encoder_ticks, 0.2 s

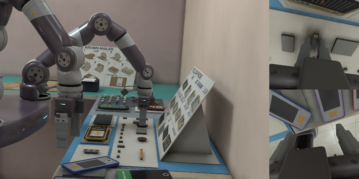R joints 7 9 5 127 0 40 -7, 354 -224 123, 0 0 -100, 0 -100 0, 94. L joints 21 47 -5 99 0 40 -11, 477 347 24, -1 0 -100, 16 -99 0, 19. Torso joints 661. Base. Camera 694 -1142 455, -17 97 -19, 98 18 5
2128,2150,2101,3491,2048,2499,1968,94,2285,2580,1989,3173,2049,2503,1918,19,661,0,0,2048

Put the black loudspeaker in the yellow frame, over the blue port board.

2128,2150,2101,3491,2048,2499,1968,94,2285,2580,1991,3174,2049,2498,1918,19,661,0,0,2048
